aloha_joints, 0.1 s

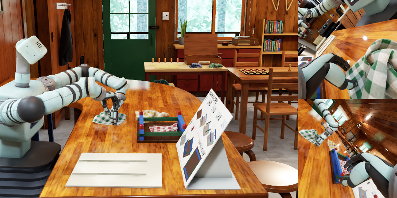R joints 95 81 -67 122 107 -44 28, 488 -98 1172, 20 28 -94, 55 76 34, 28, tips 13 19 104, 18 60 105, 3 60 105. L joints 82 82 -77 104 153 -75 -49, 460 234 1013, -1 0 -100, 15 99 0, 40, tips 13 -13 104, 18 -65 106, 3 -66 105. Torso joints 263. Base. Camera 695 -1695 1626, -3 97 -24, 100 3 0
[1.432, 1.427, -1.344, 1.822, 2.667, -1.301, -0.857, 0.49, 0.013, -0.013, 0.104, 0.018, -0.065, 0.106, 0.003, -0.066, 0.105, 1.665, 1.410, -1.165, 2.137, 1.864, -0.761, 0.482, 0.35, 0.013, 0.019, 0.104, 0.018, 0.060, 0.105, 0.003, 0.060, 0.105, 0.263, 0.000, 0.000, 0.000]

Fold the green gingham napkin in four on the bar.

[1.426, 1.424, -1.345, 1.820, 2.662, -1.296, -0.862, 0.49, 0.013, -0.013, 0.104, 0.018, -0.065, 0.105, 0.003, -0.066, 0.105, 1.665, 1.409, -1.166, 2.136, 1.863, -0.762, 0.482, 0.35, 0.013, 0.019, 0.104, 0.017, 0.060, 0.105, 0.003, 0.060, 0.105, 0.263, 0.000, 0.000, 0.000]
